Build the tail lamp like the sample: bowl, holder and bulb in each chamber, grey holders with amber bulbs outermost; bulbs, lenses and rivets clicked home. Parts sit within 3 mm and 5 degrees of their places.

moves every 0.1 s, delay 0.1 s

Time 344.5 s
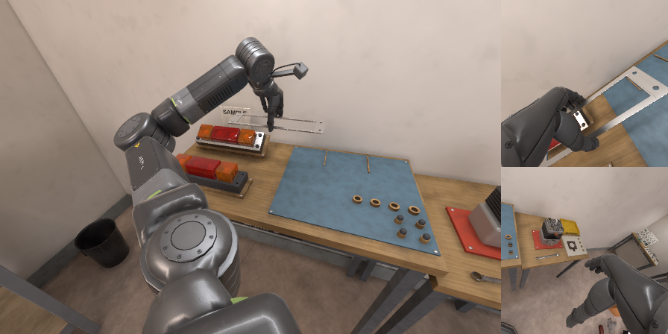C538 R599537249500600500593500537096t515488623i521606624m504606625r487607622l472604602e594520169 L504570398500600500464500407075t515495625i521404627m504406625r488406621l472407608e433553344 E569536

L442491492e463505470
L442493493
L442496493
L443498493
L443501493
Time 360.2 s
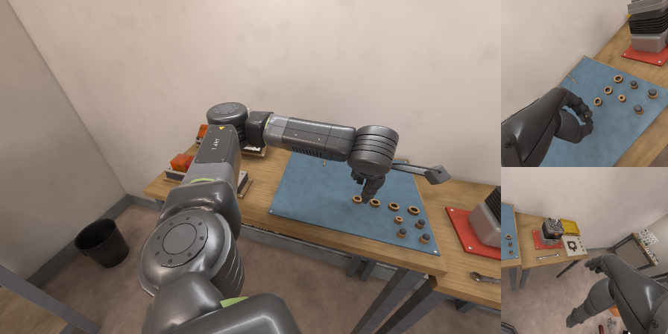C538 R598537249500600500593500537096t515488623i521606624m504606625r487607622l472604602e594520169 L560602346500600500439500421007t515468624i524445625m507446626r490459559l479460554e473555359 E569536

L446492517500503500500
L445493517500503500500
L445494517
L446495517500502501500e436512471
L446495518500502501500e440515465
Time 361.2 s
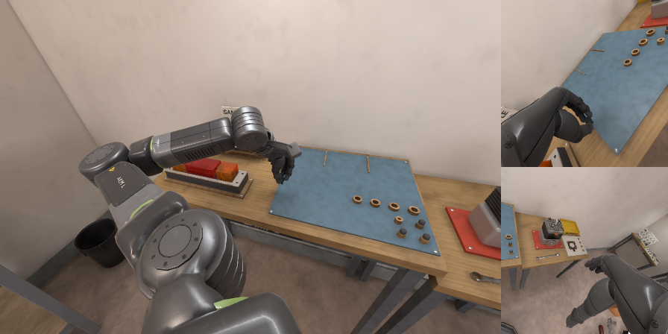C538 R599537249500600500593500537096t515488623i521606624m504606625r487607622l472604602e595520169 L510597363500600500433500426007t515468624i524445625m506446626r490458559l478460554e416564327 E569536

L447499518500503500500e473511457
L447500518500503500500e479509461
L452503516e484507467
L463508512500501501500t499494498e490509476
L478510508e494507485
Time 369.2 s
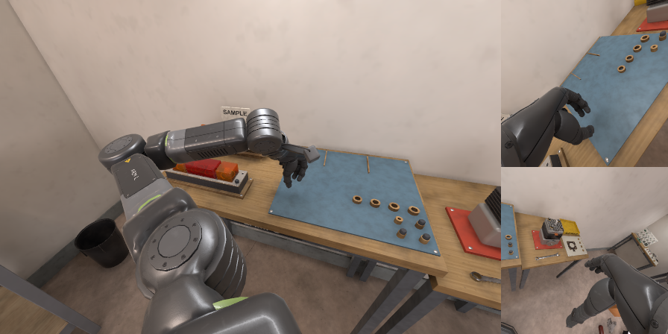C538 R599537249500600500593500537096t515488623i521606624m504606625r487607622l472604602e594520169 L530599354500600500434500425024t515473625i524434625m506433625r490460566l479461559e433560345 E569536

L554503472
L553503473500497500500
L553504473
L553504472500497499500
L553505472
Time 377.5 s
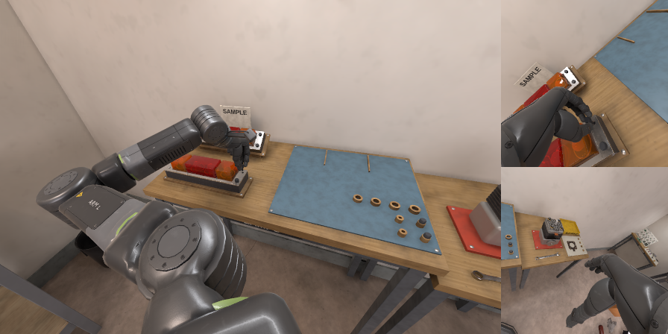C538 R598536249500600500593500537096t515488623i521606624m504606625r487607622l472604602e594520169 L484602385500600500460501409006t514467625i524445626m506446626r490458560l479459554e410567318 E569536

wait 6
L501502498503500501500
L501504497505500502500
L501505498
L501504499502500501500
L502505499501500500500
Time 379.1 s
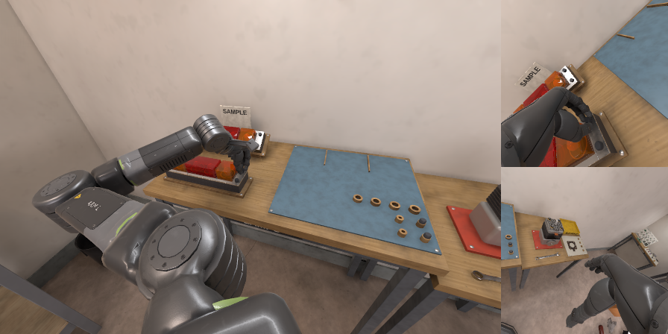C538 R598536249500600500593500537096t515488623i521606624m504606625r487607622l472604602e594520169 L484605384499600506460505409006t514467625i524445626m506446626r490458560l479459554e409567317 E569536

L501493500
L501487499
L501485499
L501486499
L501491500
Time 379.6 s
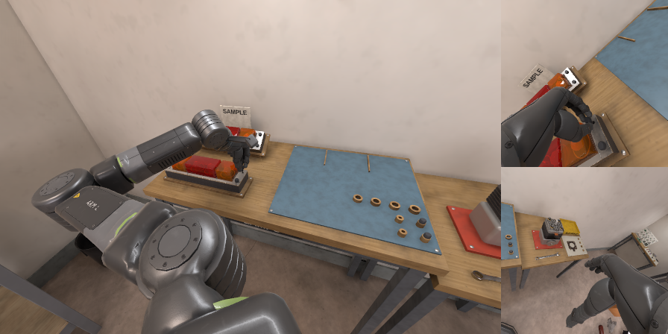C538 R598536249500600500593500537096t515488623i521606624m504606625r487607622l472604602e594520169 L484600384499600506459505409006t514467625i524445626m506446626r490458560l479459554e409566317 E569536

hold
hold
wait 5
L501502500499500500500
L501506501498500500500
L501507501
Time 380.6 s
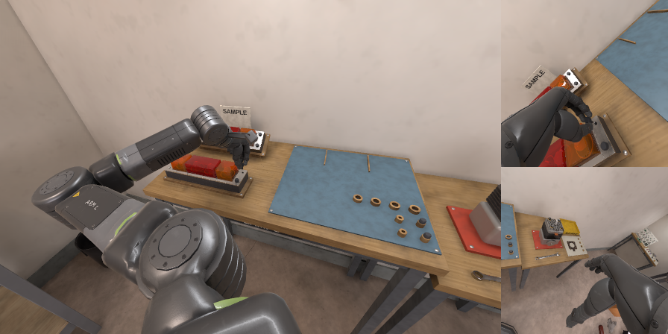C538 R598536249500600500593500537096t515488623i521606624m504606625r487607622l472604602e594520169 L484601384499600505459504409006t514467625i524445626m506446626r490458560l479459554e409566318 E569536

L501507500
L501505499e501505500
L501505499
L501505499
L501505499
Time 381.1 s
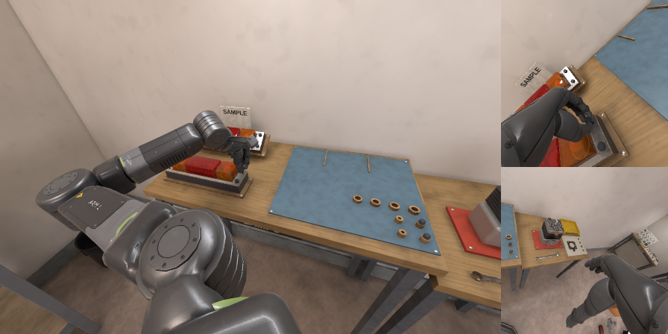C538 R598537249500600500593500537096t515488623i521606624m504606625r487607622l472604602e595520169 L484605385499600504459503409006t514467625i524445626m506446626r490458560l479459554e410568318 E569536

L501503499
hold
hold
hold
L501501500t501485495i499506497m500506497l500501501
L501503500t501484494i499507497m500507496
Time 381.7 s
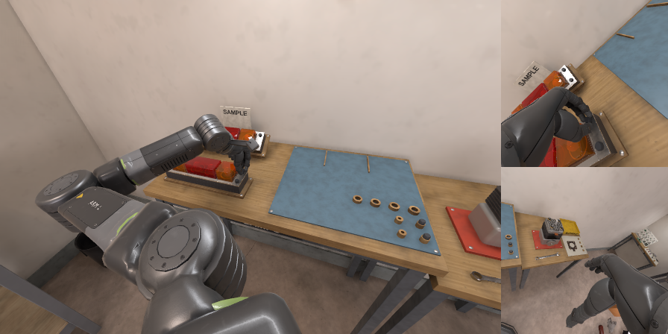C538 R598537249500600500593500537096t515488623i521606624m504606625r487607622l472604602e594520169 L484606385499600504459503409006t514467625i524445625m506446626r490458560l479459554e409568317 E569536

Lt500495499i500502500m500502499l501500500
Lt500502500i500499500m500499500l500499499
Lt500503500i499498500m499499500
Lt500504501i499498500m499498500
Lt500504501i500497500m500498500
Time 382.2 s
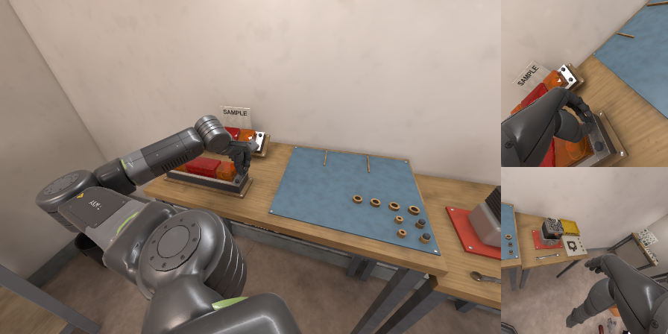C538 R598537249500600500593500537096t515488623i521606624m504606625r487607622l472604602e594520169 L484607385499600504460503409008t514467624i524443625m506444626r490458560l478459554e409568318 E569536

Lt500507501i500493500m500493500r500500501l501500501
Lt501508500m500492499r500500502l501502503
Lm500494499r500500503
Lt501506500r500500503l500501504
Lt501504500l500501502
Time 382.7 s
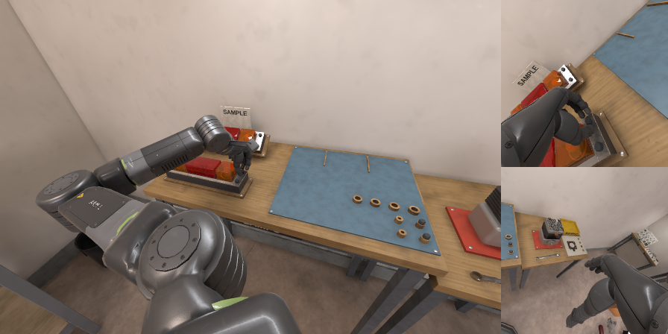C538 R598537249500600500593500537096t515488623i521606624m504606625r487607622l472604602e594520169 L484607385499600504460503409021t515473624i524436625m506436625r490459562l479461557e409568318 E569536

L501495499r500500502l500500502
L501490499r500500502
L502488502498500499500t500499501
L503490505496500499500t500495500r500501501
L505494510r500501501
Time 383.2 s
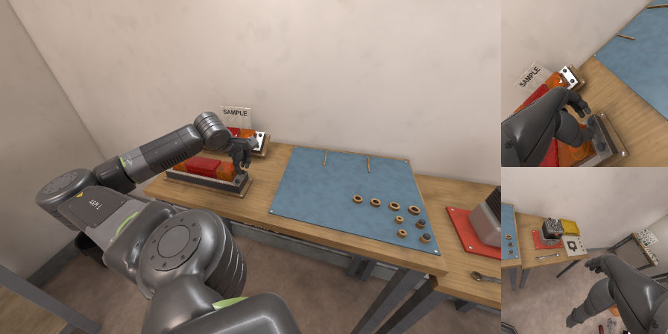C538 R598537249500600500593500537096t515488623i521606624m504606625r487607622l472604602e594520169 L485604386500600501460501409023t515474625i524436625m506436625r490459565l478461559e410567319 E569536

L506498512t500496500
L504502509
L502504504
L501506500
L501508498
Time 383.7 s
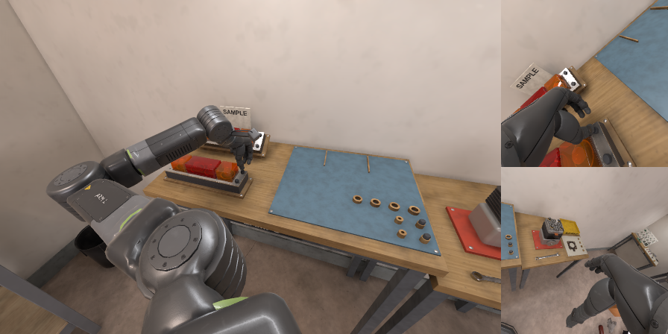C538 R598537249500600500593500537096t515488623i521606624m504606625r487607622l472604602e594520169 L486604389500600500459500409020t515471625i524436625m506436625r490460566l478461559e412566322 E569536

L500513498
L500516499e500506498
hold
Lt501502501
L499515501
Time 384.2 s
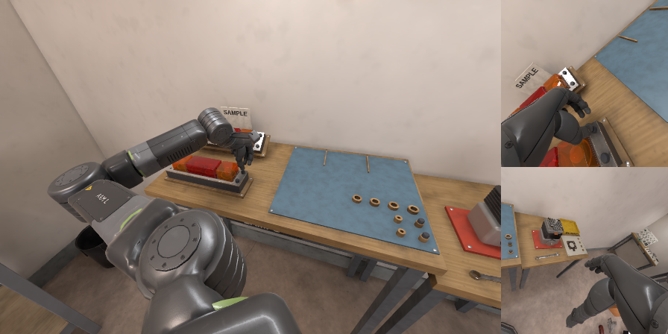C538 R598537249500600500593500537096t515488623i521606624m504606625r487607622l472604602e594520171 L486605390500600500459500409017t513468623i524436625m506436625r490460566l478461559e412567324 E569536

Lt503503502
Lt503503502
L499511501t503504502
L499504502t504504502
L500498502t504505502
L500493501
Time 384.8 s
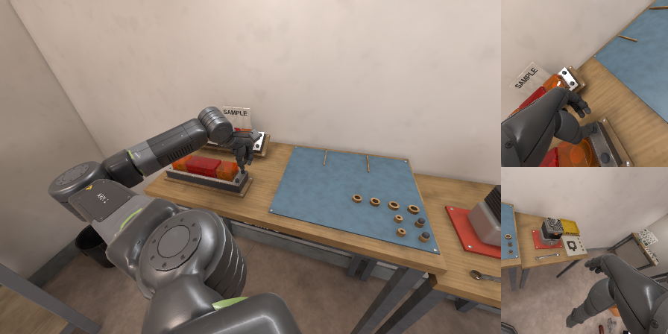C538 R598537249500600500593500537096t515488623i521606624m504606625r487607622l472604602e594520170 L486604390500600499459499409018t515469624i524436625m506436625r490460566l478461559e412566323 E569536

L503487498
L507480495t499500500
L521480488t498501499i500498500m500498500
L538487481500501500500t498500499e515498521
L551494475500502500500
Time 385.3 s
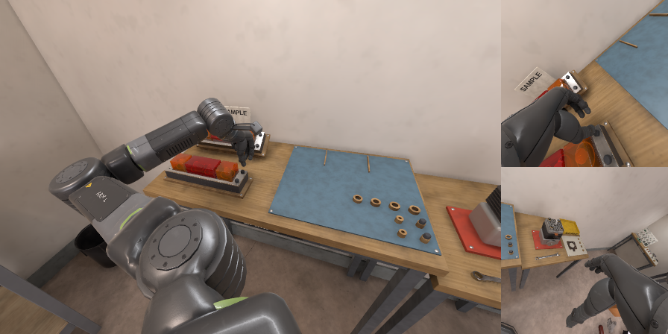C538 R598537249500600500593500537096t515488623i521606624m504606625r487607622l472604602e594520169 L491598387500600500459500409022t516473625i524435625m506435625r490460566l478461559e415565327 E569536

L555497473500503500500
L555499472500503500500
L555499472500503500500
L555500472500503500500
L555501472500503500500
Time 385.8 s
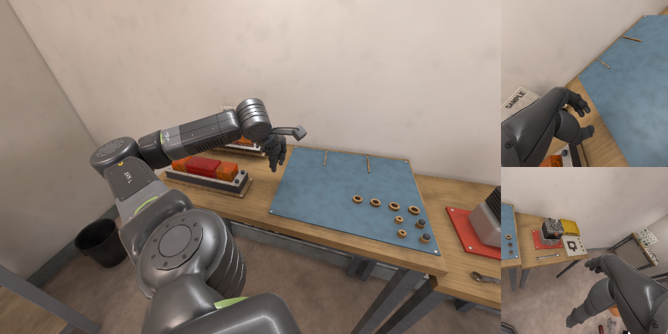C538 R598537249500600500593500537096t515488623i521606624m504606625r487607622l472604602e594520169 L517597374500600500455500411023t515473625i524434625m506434625r490460566l478461559e431560343 E569536

L555502472500503500500
L555502472500503500500
L555503472500503500500
L554503472500503500500
L554503472500503500500
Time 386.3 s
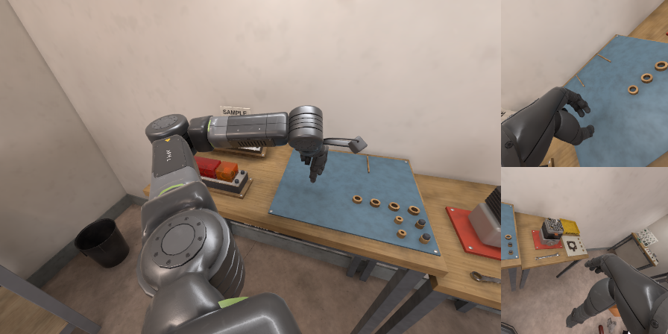C538 R598537249500600500593500537096t515488623i521606624m504606625r487607622l472604602e594520169 L544599361500600500451500413023t515473625i524434625m506434625r490460566l478461559e458556356 E569536

L554503472500503499500e560491511
L553503472500503499500
L553503472500503499500
L554504472500503500500
L553505472500503500500
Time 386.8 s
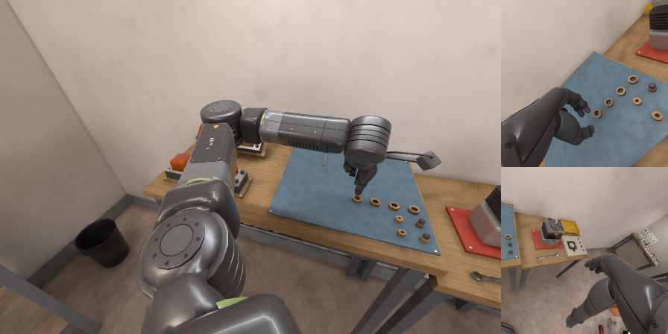C538 R598537249500600500593500537096t515488623i521606624m504606625r487607622l472604602e594520169 L571601347500600500446500416023t515473625i524434625m506434625r490460566l478461559e489552359 E569536

L552505472500503500500
L552507472500503499500
L548508474500503499500e548500483
L539510479
L525509486
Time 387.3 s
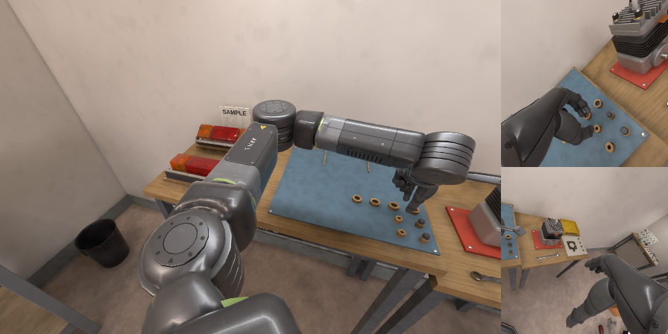C538 R598537249500600500593500537096t515488623i521606624m504606625r487607622l472604602e593520169 L598606334499600500442499418023t515473625i524434625m506434625r490460566l478461559e514553352 E569536

L512511493
L503508498501501499500
hold
hold
hold
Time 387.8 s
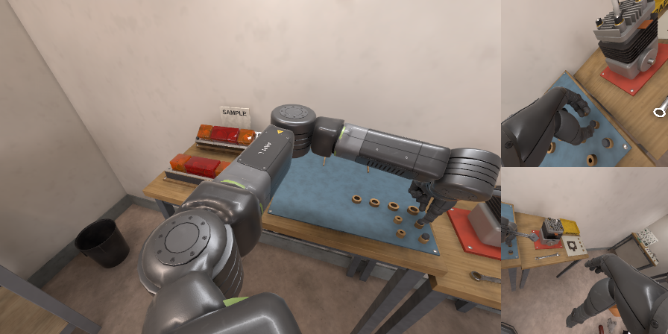C538 R598537249500600500593500537096t515488623i521606624m504606625r487607622l472604602e594520169 L602609332500600500441500419023t515473625i524434625m506434625r490460566l478461559e517555350 E569536

hold
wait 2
L498499499
hold
hold
L499498499
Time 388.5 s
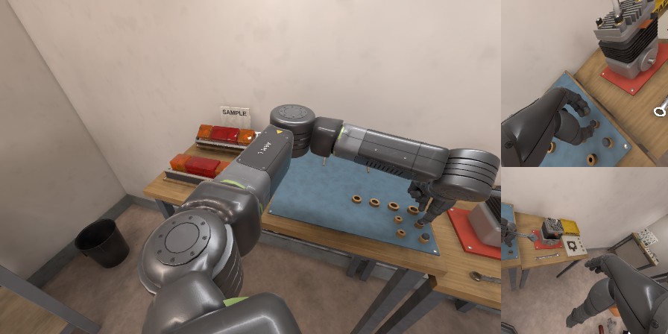C538 R598537249500600500593500537096t515488623i521606624m504606625r487607622l472604602e594520169 L601609332500600500441500419023t515473625i524434625m506434625r490460566l478461559e517555350 E569536

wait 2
L499505498
L499511498
L499513498
L500509499
L499505499
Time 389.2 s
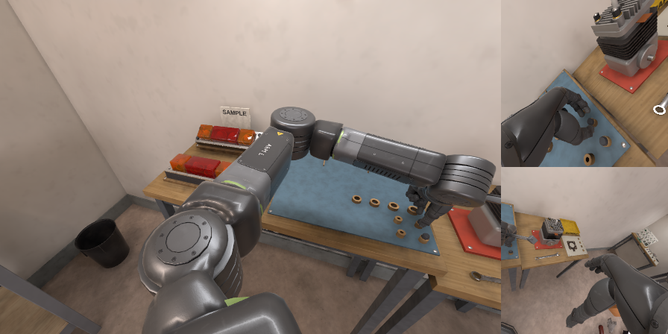C538 R598537249500600500593500537096t515488623i521606624m504606625r487607622l472604602e594520169 L601613332500600500441500419023t515473625i524434625m506434625r490460566l478461559e517557350 E569536

L499502499
hold
hold
Lt500496500i500503500m500502500
Lt500494500i500505500m500505500
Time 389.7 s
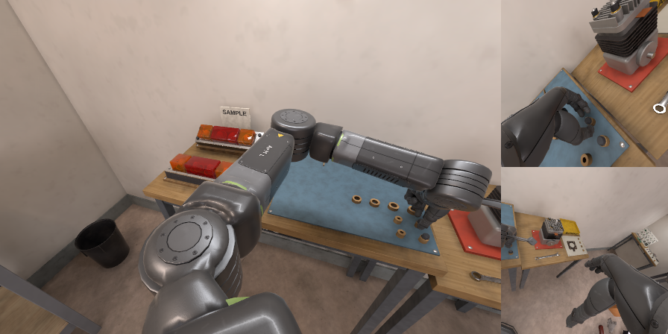C538 R598537249500600500593500537096t515488623i521606624m504606625r487607622l472604602e594520169 L601615332500600500441500419022t515472625i524434625m506434625r490460566l478461559e517557350 E569536

Li500505500
Lt500495500i500506500m500505500
Lt500495500i500506500m500505500
Lt499500500i500506500m500505500
Li500506500m500505500
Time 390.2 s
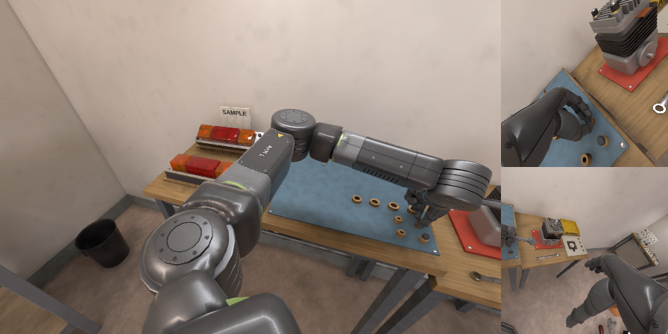C538 R598537249500600500593500537096t515488623i521606624m504606625r487607622l472604602e594520169 L601615332500600500441500419009t515466625i524443626m506442625r490460566l478461559e517557350 E569536

Lt500501499i500502499m500505500
Lm500505500
Lt501497499i500502499m500500499
Lt501492498i499504499m500501498r500500499
Lr500500497l501500498
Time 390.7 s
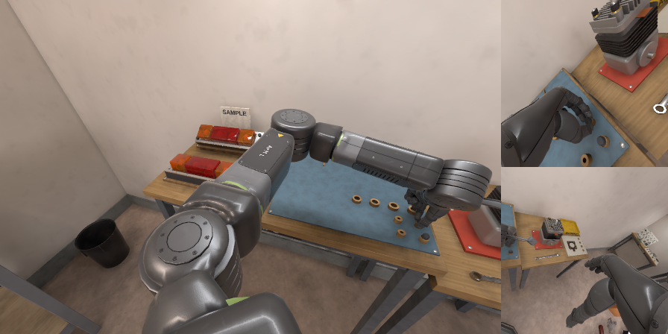C538 R598537249500600500593500537096t515488623i521606624m504606625r487607622l472604602e594520169 L601615332500600500441500419007t515467624i524446625m506445625r490460565l478461559e517557350 E569536

L499497499m500502499
L499487499t500494499i499504499r500500497l501500497
L497476501r500500497
L482472507l500499498e481486509
L464476514
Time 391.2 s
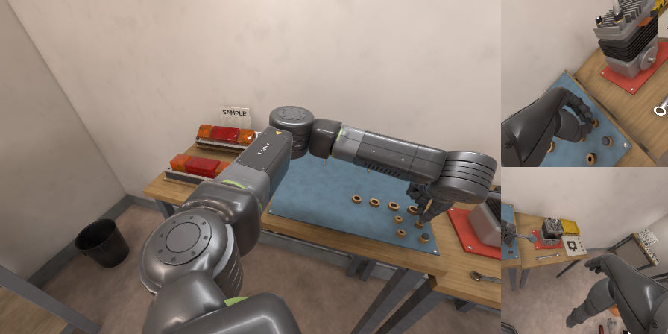C538 R598537249500600500593500537096t515488623i521606624m504606625r487607622l472604602e593520169 L599608333500600500441500419006t514467625i524446626m506445625r490460561l479460555e514554351 E569536

L451480520500499500500r500499499l500499499
L447485522499498500500
L446489522499498501500t501493498i499505498m500503499r500499499l500500499
L446489522500498501500t501492498r499499498l500500499
L446489522l500500498
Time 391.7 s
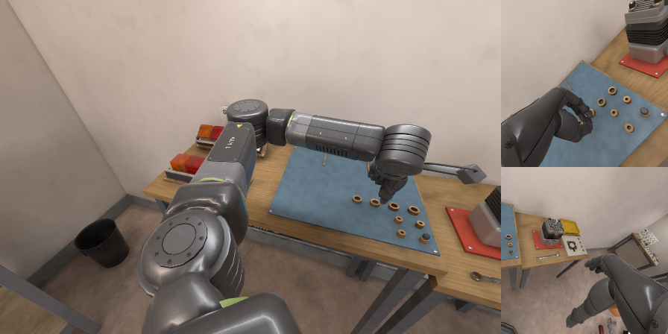C538 R598537249500600500593500537096t515488623i521606624m504606625r487607622l472604602e594520169 L574601344500600500444500417006t514467624i524446625m506445625r490459560l479460554e488553359 E569536

L445490522500498500500r500499498
L445491522500498500500
L445491522500498501500l500499499
L445490522500498501500
L446490522
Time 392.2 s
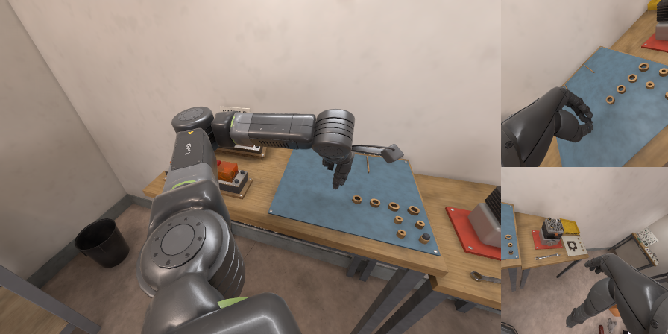C538 R598537249500600500593500537096t515488623i521606624m504606625r487607622l472604602e594520169 L544596356500600500447500416006t514467624i524447625m506445625r490458558l478459552e457556356 E569536

L446491522500498500500e440511477
L445492523500498500500e442514472
L445493523500498500500e447517468
L446492522500498500500
L446492522500498501500
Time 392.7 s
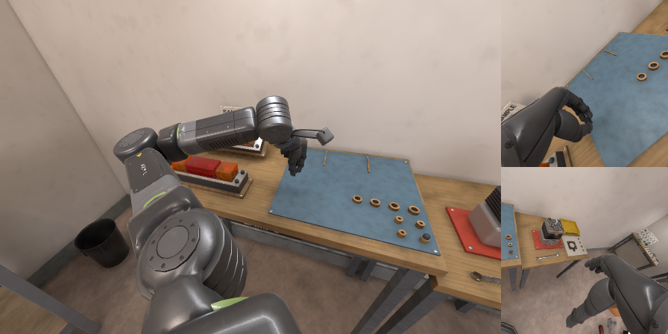C538 R598537249500600500593500537096t515488623i521606624m504606625r487607622l472604602e594520169 L519593367501600500449500414006t514467624i524447625m506445625r490458558l478458552e429562342 E569536

L446492523500498501500
L446493523e468514465
L446493523500498500500e473515467
L446493523500498500500e478513470
L447494523501498501500
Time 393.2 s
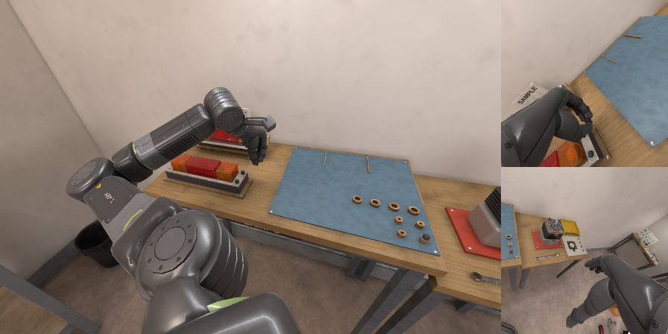C538 R599537249500600500593500537096t515488623i521606624m504606625r487607622l472604602e595520169 L492590378501600499452500413006t514467624i524447625m506445625r490458558l478458552e414569325 E569536

L447494523501498501500t502492498
L446494522
L446494522500498500500e490507482
L446494523500498500500e493507487
L447495523500498500500
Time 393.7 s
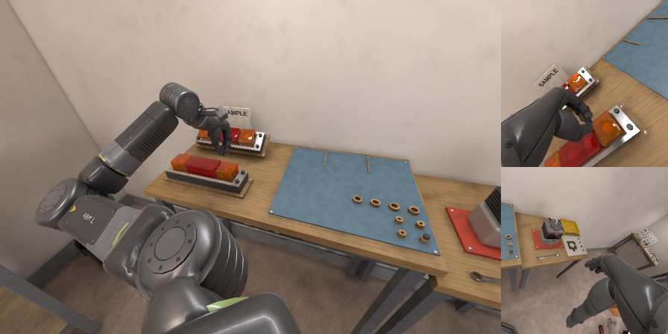C538 R599537249500600500593500537096t515488623i521606624m504606625r487607622l472604602e595520169 L465587390501600500454500411006t515467625i524446625m506445625r490458558l478458552e408572314 E569536

L447495523500498501500
L446496523500498501500
L447497523501498501500
L447498523501498501500
L447500523501498501500
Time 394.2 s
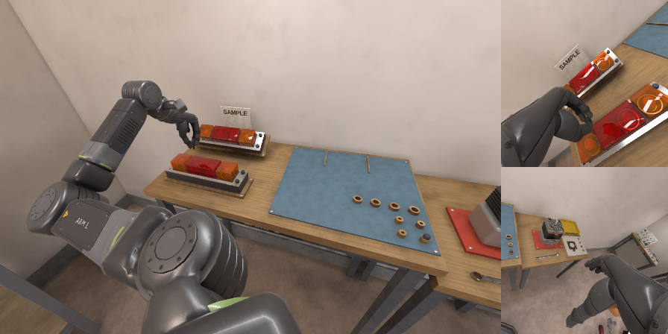C538 R599537249500600500593500537096t515488623i521606624m504606625r487607622l472604602e595520169 L437586402500600500457500410006t515467625i524446625m506445625r490458558l478458552e408570313 E569536

L451506521500498500500e505499510
L456514519500498500500
L473524512
L490529504
L500524500501499501500
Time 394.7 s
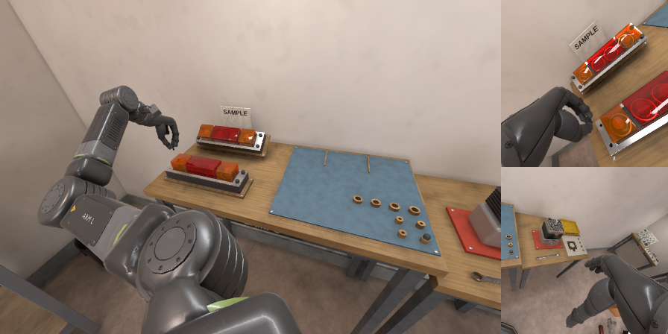C538 R599537249500600500593500537096t515488623i521606624m504606625r487607622l472604602e595520169 L419595409501600499459500409006t515467625i524446625m506445625r490458558l478458552e410572315 E569536

L502516499
L502507499
hold
hold
hold
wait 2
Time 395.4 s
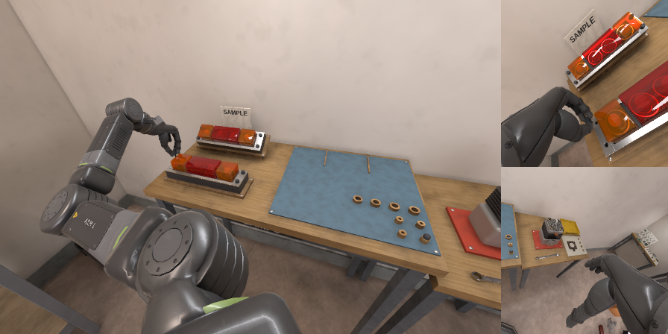C538 R599537249500600500593500537096t515488623i521606624m504606625r487607622l472604602e595520169 L420599409500600500460500408006t515467625i524446625m506445625r490458558l478458552e409574314 E569536

L503498499
hold
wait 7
L502504500500500499500
L502509500500500498500
L501510500
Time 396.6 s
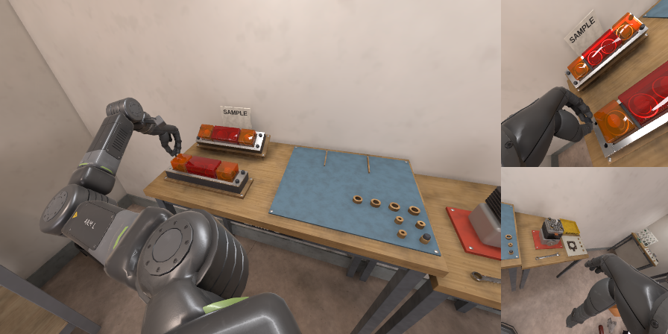C538 R599537249500600500593500537096t515488623i521606624m504606625r487607622l472604602e595520169 L420601409501600500460501408006t515467625i524446625m506445625r490458558l478458552e409575314 E569536

L501508500
L501506500t503493498i498506498
L501505499
L501505499
L501504499t502493498i499505498m500501499
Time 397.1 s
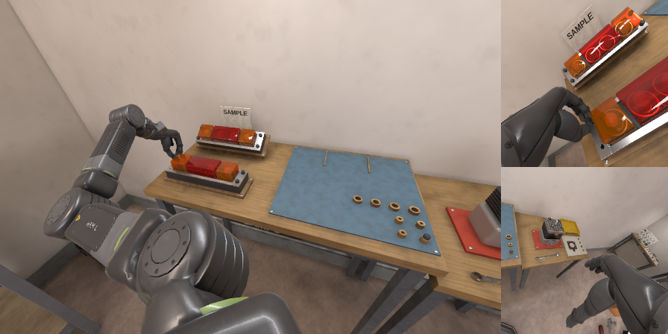C538 R599537249500600500593500537096t515488623i521606624m504606625r487607622l472604602e595520169 L420605409502600500460501408006t515467625i524446625m506445625r490458558l478458552e410577314 E569536

L502502500t501494499i499504499m500501500l501501501
Lr500500501
Ll501501502
L501499499
hold
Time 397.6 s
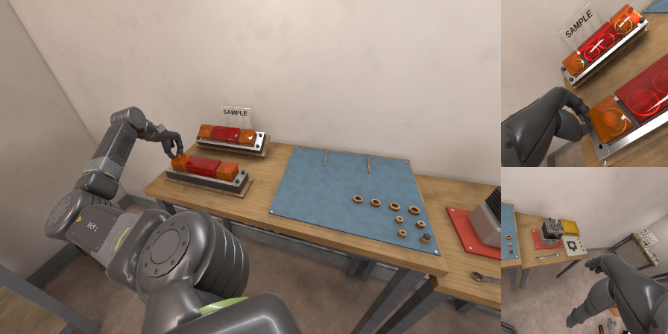C538 R599537249500600500593500537096t515488623i521606624m504606625r487607622l472604602e595520169 L420606409502600500460501408006t515467625i524446626m506445626r490458559l479460554e410577314 E569536

L501500499t502486495i498509496m499506497r500501501
L501501499t503473489i496515493m499512494
L501502499t501486496i498507497m500506497
Lt500501501i500499501m501499501r500499499
Lt500502500i501499500m500498500
L501499500t500503500i500498500m500497500
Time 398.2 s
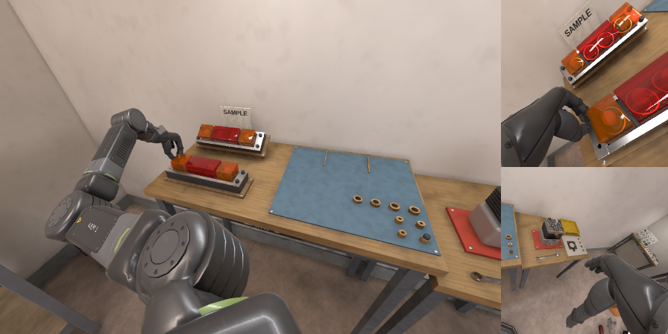C538 R599537249500600500593500537096t515488623i521606624m504606625r487607622l472604602e595520169 L420607409502600500460501408007t515467625i524445626m507444626r491458559l479460554e410578313 E569536

Lt500503500i500498500m500497500
Lt500504500i500497500m500497500
Lt500507500i500491500m500493500r500500502l500500502
Li500492500l500500503
Li500495500m500496500
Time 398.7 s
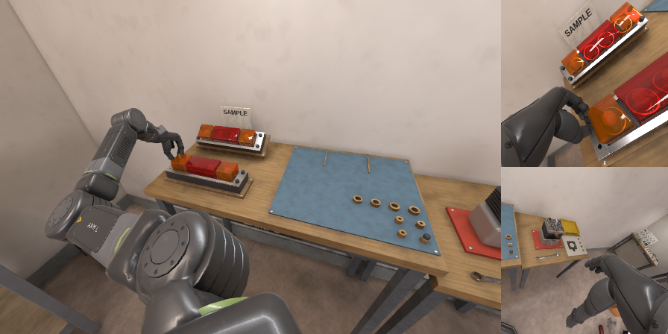C538 R599537249500600500593500537096t515488623i521606624m504606625r487607622l472604602e595520169 L420607409502600500460501408018t515472625i524439626m506438625r491458560l479460555e410578313 E569536

Lr499500502
L502496499l500500502
L502491499t500501500r499500502
L502488501t500498500r500500502
L503489503500500502500t500496500i500500499l500501501
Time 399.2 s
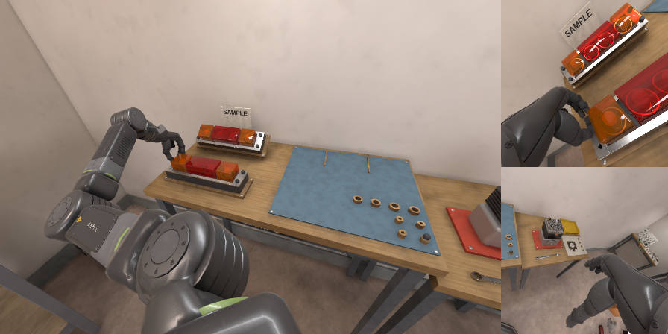C538 R599537249500600500593500537096t515488623i521606624m504606625r487607622l472604602e595520169 L420605409502600500460501408024t515475625i524436626m506436625r490458563l478460558e410577314 E569536

L504493507t500496500
L505497510t500497500r500501501
L505500510l501500501
L504503506r500501501
L502505502r500501501
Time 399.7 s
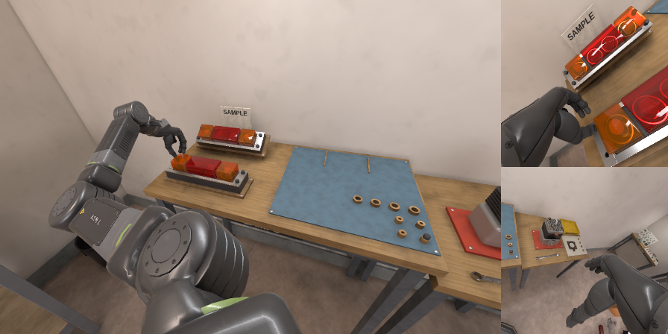C538 R599537249500600500593500537096t515488623i521606624m504606625r487607622l472604602e595520169 L421604413500600500460500408019t515470625i524436625m506436625r490459565l479461560e411575318 E569536

L501507499
L501511499r500501501
L500515499
L500516500
hold
